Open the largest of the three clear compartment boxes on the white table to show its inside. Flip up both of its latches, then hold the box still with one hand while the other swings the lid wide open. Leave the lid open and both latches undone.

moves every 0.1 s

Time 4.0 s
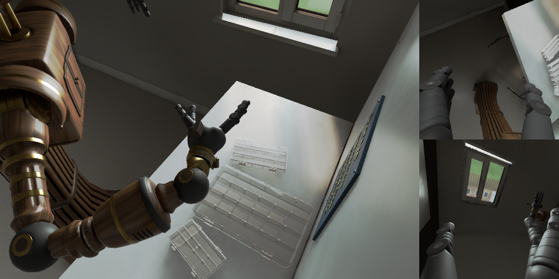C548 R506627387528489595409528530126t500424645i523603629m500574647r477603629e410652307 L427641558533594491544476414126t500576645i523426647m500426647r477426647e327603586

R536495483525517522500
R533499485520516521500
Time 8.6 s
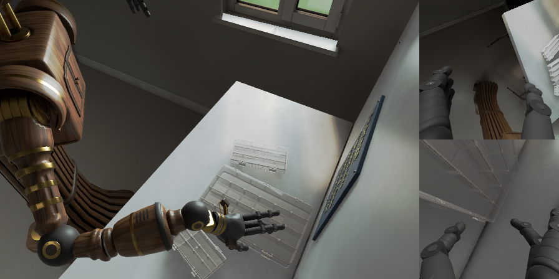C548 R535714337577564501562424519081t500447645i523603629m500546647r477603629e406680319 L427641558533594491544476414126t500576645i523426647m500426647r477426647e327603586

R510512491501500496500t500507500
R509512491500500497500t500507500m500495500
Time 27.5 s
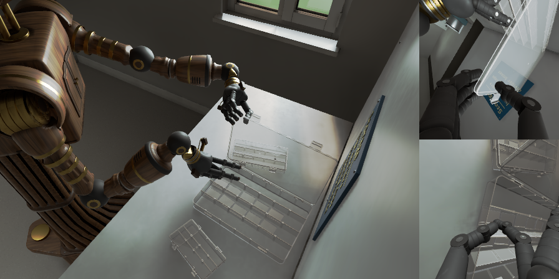C548 R504726402550587504585452477000t500507636i523603629m500515649r477603629e403716378 L526675427513510401584552517024t500521644i523479646m500479646r477479646e434659492

Rt500486508m500491497r500500501
Rt500490506i500498501m500484493r500497503
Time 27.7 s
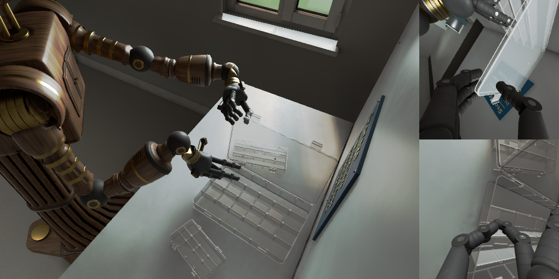C548 R504726402550587504585452478000t500507637i523603629m500515649r477603628e403716378 L526675427513510401584552517025t500522645i523479646m500479646r477479646e434659492

Rt500495504i500495504m500477490r500494505
R501509501t500497503i500494505m500473487r500492507 L503502504499498503500
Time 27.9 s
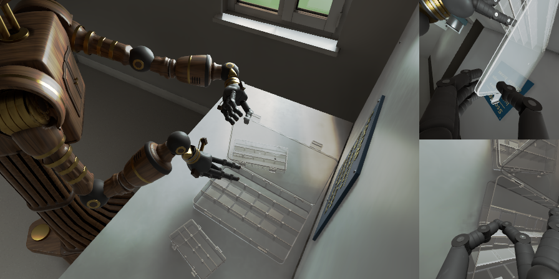C548 R504726402550587504585452478000t500507637i523600631m500514649r477599632e403716378 L526675427513511401584552517025t500522645i523479646m500479646r477479646e434659492

R503504500i500494505r500493505 L506503511497495507500
R505500499t500496502i500494505m500474488r500495503 L510506518496492509500
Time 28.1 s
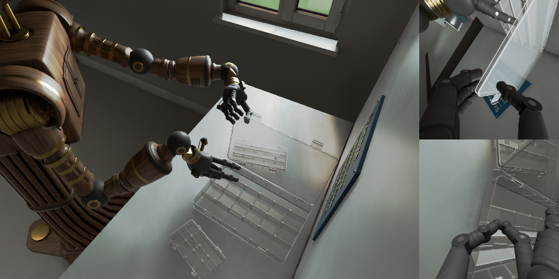C548 R504726402549587504585453477000t500506638i523597634m500513649r477594637e403716377 L527675429516509402581556519025t500523645i523479646m500479646r477479646e433663493

R506496498i500493505m500476488r500496503 L515509524496490510500
R504494498t500493503i500493504m500486494r500493504 L517513527496488511500
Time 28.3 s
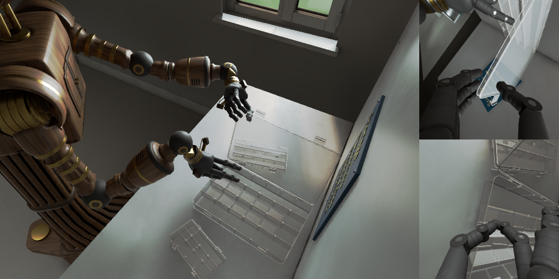C548 R505726402549587504586453477000t500503639i523593637m500511648r477591638e405715377 L531677434523508403574563523026t500523645i523479646m500479646r477479646e432666495

Rt500491504i500493504m500494497r500493504 L517515528496487511500
Rt500491504i500494503r500499501 L516519527497487511500
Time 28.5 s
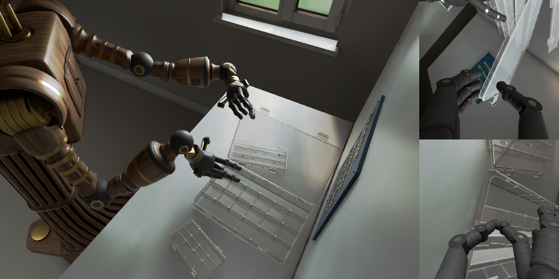C548 R506725402549587504585453478000t500501639i523588640m500510648r477586641e405715377 L535681440532508405566570528026t500523645i523479646m500479646r477479646e431668497

R500499500i500498501r500500499 L516522526497486511500
Rt500493503i500501499m500495498r500502498 L516526524497485511500
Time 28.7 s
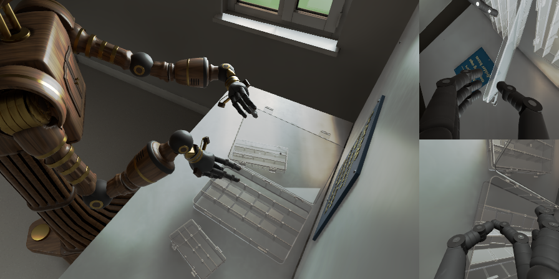C548 R506725402549587504585453478000t500498640i523586641m500510648r477587641e405715377 L539685446540509409557576533026t500523645i523479646m500479646r477479646e430670499

Ri500503498m500496498r500504497 L515528522498485511500
Ri500504498r500504498 L513529519499486511500
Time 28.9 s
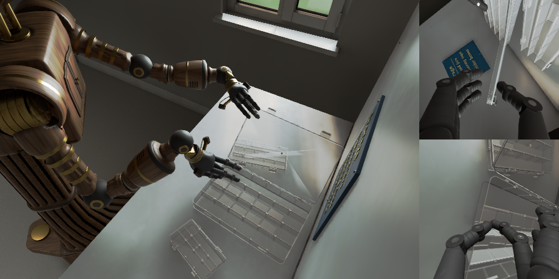C548 R506724402549587504585453478000t500496641i523587640m500509648r477588640e406715377 L543692451550511414546581537026t500523645i523479646m500479646r477479646e429673500

Rr500502499 L511531517499486511500
Ri500502499 L509533515498485512500
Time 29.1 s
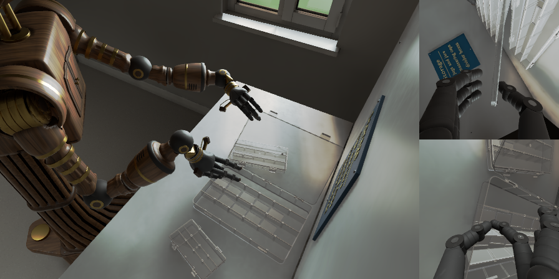C548 R506724402549587504585453478000t500495641i523589639m500509647r477590639e406715377 L545697454555514418538583540026t500523645i523479646m500479646r477479646e428675500

L508534513498485512500
Rr500501499 L507533510499486511500
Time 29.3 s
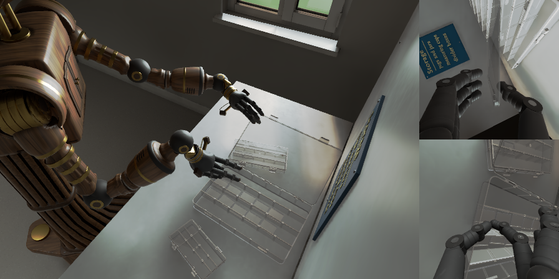C548 R506724402549587504585453478000t500495641i523590638m500509647r477590639e406715377 L547707458564520426522588542026t500523645i523479646m500479646r477479646e426678500

Rt500502499m500490495 L505533507499486511500
Rt500498501i500496502m500497499r500496502 L503531505499487511500
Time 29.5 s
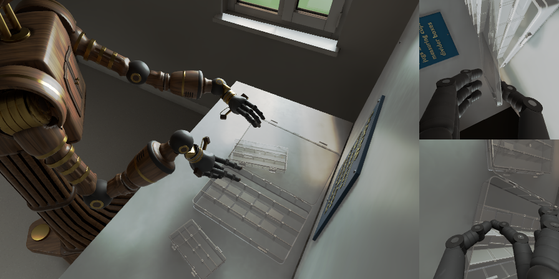C548 R506724402549587504585453478000t500496641i523590638m500508647r477590638e406715377 L549714460570525433510590543026t500523645i523479646m500479646r477479646e425680499

Ri500498501m500497499r500498501 L501526502499489510500
Rt500497501i500500501r500500501 L501521501499490510500
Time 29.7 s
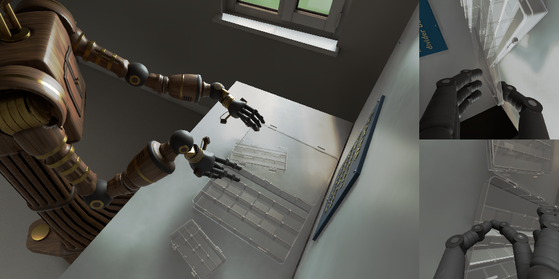C548 R506724402549587504585453478000t500495641i523588640m500509647r477588640e406715377 L549720461573530439499590543026t500523645i523479646m500479646r477479646e424681497

Ri500502499r500502499 L500517501499492510500
Rt500502499i500501499m500490495r500501499 L500512500500494510500
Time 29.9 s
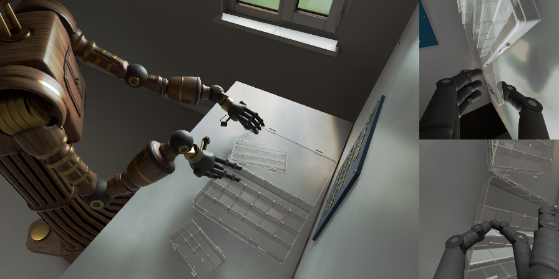C548 R506724402549587504585453478000t500495641i523591639m500509647r477591639e406715377 L549724461574535443490590542026t500523645i523479646m500479646r477479646e423682496

Rt500506497i500503498m500484491r500503498 L500507500500495510500
Rt500504498i500502499m500487493r500502499 L501503500500497508500t500499500
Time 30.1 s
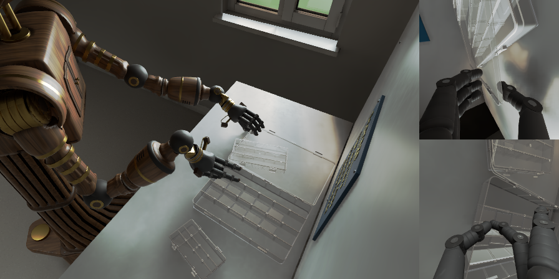C548 R506725402549587504585453478000t500495641i523588641m500507646r477588641e406715377 L550726461574541446481589541026t500523645i523479646m500479646r477479646e424681495

Rt500498501i500499500m500498499r500499500
Rt500491503i500512490m500502502r500512490
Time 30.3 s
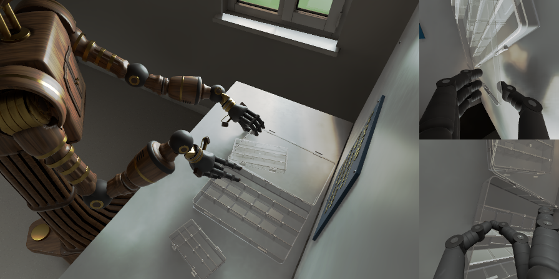C548 R506725402549587504585453478000t500495641i523589640m500508646r477589640e406715377 L550727461573543446478588541026t500523645i523479646m500479646r477479646e424680495

Rt500492503m500501502
hold
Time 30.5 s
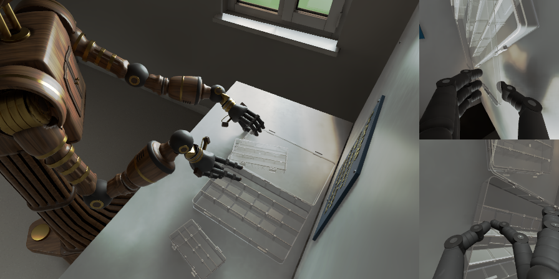C548 R506724402549587504585453478000t500493641i523597633m500509648r477597633e406715377 L550727461573543446478588541026t500523645i523479646m500479646r477479646e424680495

Rm500498500
Rt500495502i500502498r500502498 L498499501t500501500
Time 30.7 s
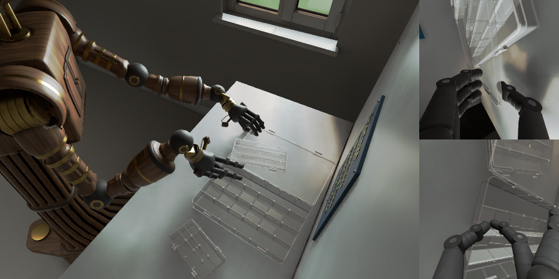C548 R506724402549587504585453478000t500493641i523601630m500509648r477601630e406715377 L550727461573543446478588541026t500523645i523479646m500479646r477479646e424680495

Rm500498499 L491499506
Rm500492497 L482500512
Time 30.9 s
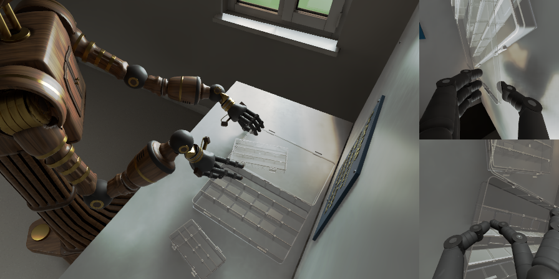C548 R506724402549587504585453478000t500493641i523602629m500508648r477602629e406715377 L548727463573543446478588541026t500523645i523479646m500479646r477479646e422683495

R498494499t500505497i500497503m500477487r500497503 L476498517500500501500
R498483499500499499500t500514492i500495504m500466476r500495504 L474495519501500501500t500501500i500498500m500498500r500498500
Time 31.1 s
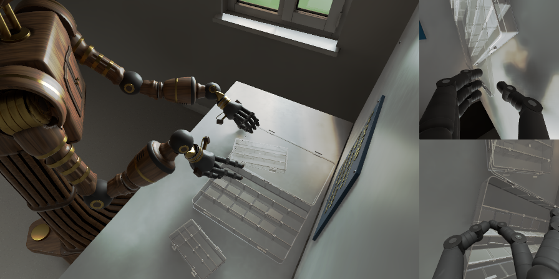C548 R506723401549587504586453478000t500491642i523602630m500504647r477602630e406715376 L543726466572544447477588541026t500523645i523479646m500479646r477479646e416691494

R497473495498497496500t500507497i500496503m500478486r500496503 L475487523502500502500t500509500i500490500m500490500r500490500
R493468488494495493500t500475509i500501500m500517506r500501500 L477476527503500505500t500517500i500482500m500482500r500482500
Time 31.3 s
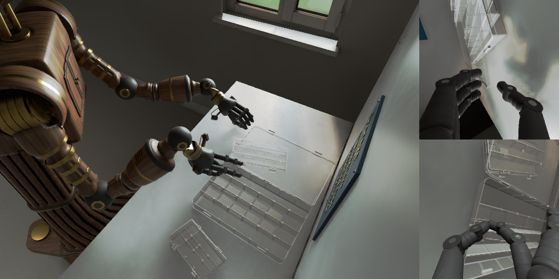C548 R505718401551586504585451480000t500492641i523598633m500503646r477598633e407714374 L537724471572546447476587543031t500525645i523476646m500476646r477476646e410696495

R490466484492494490500t500440506i500504497m500560506r500504497 L480468528504500506500t500524500i500476500m500476500r500476500
R489467482491494488500t500437502i500504497m500564504r500504497 L481466527504500506500t500527500i500474500m500474500r500474500
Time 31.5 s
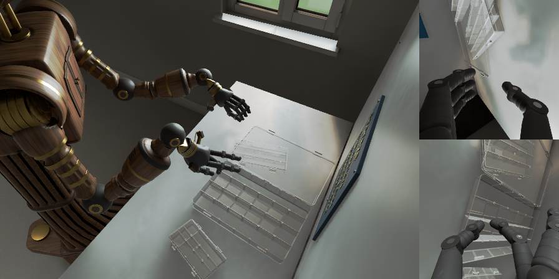C548 R503710397557582502581443487032t500472649i523601631m500521653r477601631e406713370 L533717478570551449472585545056t500537645i523463647m500463647r477463647e408699496

R489469481491493488500m500555495 L483464527504501506500t500530500i500473500m500473500r500473500
R490469482491493489500 L485462526504501505500t500530500i500473500m500473500r500473500
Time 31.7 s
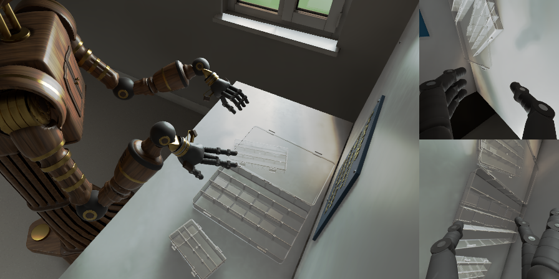C548 R501703393565576499576435496111t500435648i523603629m500564652r477603629e404712362 L529710484567555451468582548090t500553646i523446647m500446647r477446647e408699499

R490468482492493489500t500488496m500511495 L487461525504500505500t500522499i500484500m500484500r500484500
R489469482492493489500m500502498 L487461525503500505500t500514498i500490499m500490499r500490499
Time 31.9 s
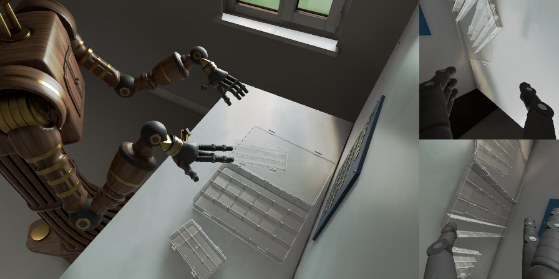C548 R499696389571571498571429504126t500427646i523603629m500574648r477603629e403709352 L526701489565559453465579550122t500571646i523431647m500430647r477430647e409698502

R492477487494495492500m500501499 L490471518502501504500t500505498i500495499m500496499r500496499
R496490495497498496500 L496486507t500502500
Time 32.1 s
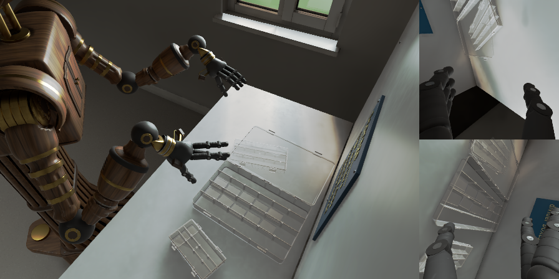C548 R497691386575566497566426510126t500425645i523603629m500571650r477603629e402703342 L524695493564561453464578552126t500575645i523428647m500428647r477428647e411696505

Rm500504497 L500498502t500501500m500498500r500498500
Rt500500501m500504496
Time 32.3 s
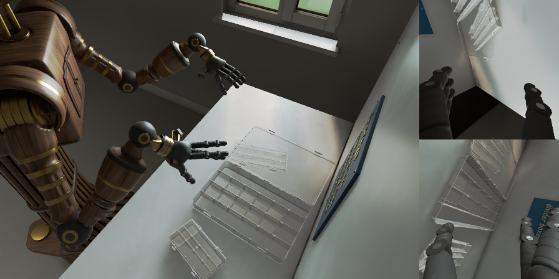C548 R497690386576565497565424512126t500424645i523603629m500570650r477603629e401703341 L523694494563562453463577552126t500576645i523426646m500426646r477426646e411696506

Rt500501500
Rm500503497
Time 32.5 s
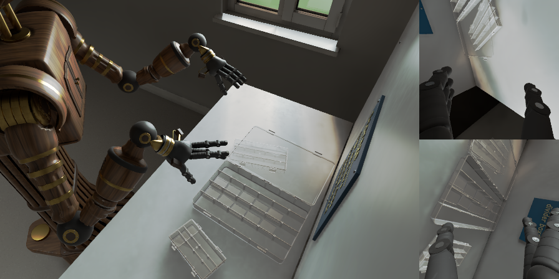C548 R497690386576565497565425512126t500423645i523603629m500571649r477603629e401703341 L523694494563562453463577552126t500576645i523426646m500426647r477426647e411696506

Rt500501500
R500499500 L499498499
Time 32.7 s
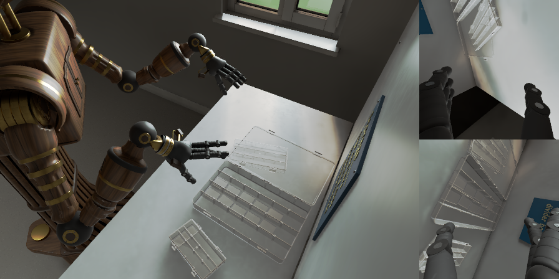C548 R497690385576565497565425511126t500425645i523603629m500573647r477603629e401703341 L523694494563562453463577552126t500576645i523426646m500426647r477426647e411696506

hold
hold
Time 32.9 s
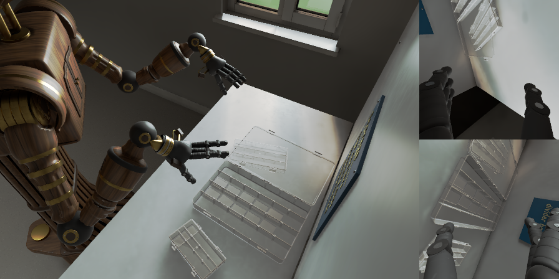C548 R497690386576565497565425512126t500424645i523603629m500574647r477603629e401703341 L523694494563562453463577552126t500576645i523426646m500426647r477426647e411696506

hold
hold
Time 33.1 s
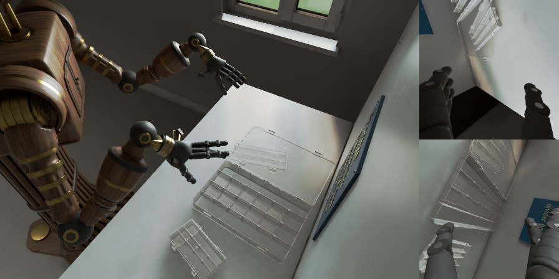C548 R497690386576565497565425512126t500424645i523603629m500574647r477603629e401703341 L523694494563562453463577552126t500576645i523426646m500426647r477426647e411696506

hold
hold
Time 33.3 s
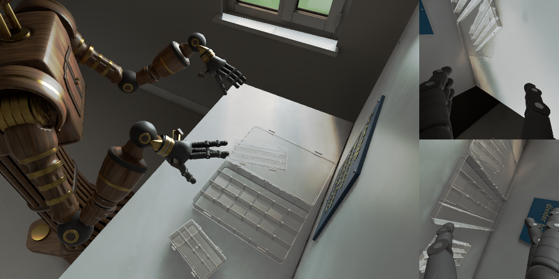C548 R497690386576565497565425511126t500424645i523603629m500574647r477603629e401703341 L523694494563562453463577552126t500576645i523426646m500426647r477426647e411696506

hold
hold
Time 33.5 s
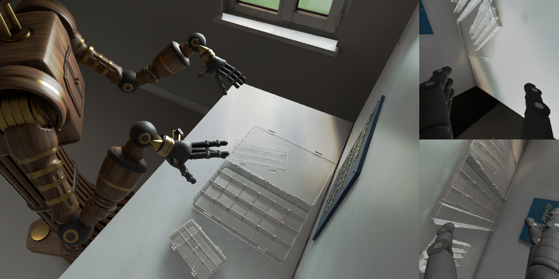C548 R497690386576565497565425511126t500424645i523603629m500574647r477603629e401703341 L523694494563562453463577552126t500576645i523426646m500426647r477426647e411696506

hold
hold
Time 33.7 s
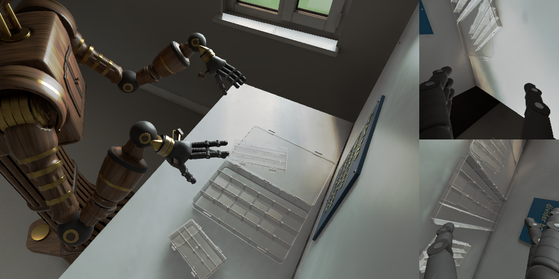C548 R497690386576565497565425511126t500424645i523603629m500574647r477603629e401703341 L523694494563562453463577552126t500576645i523426646m500426647r477426647e411696506

done
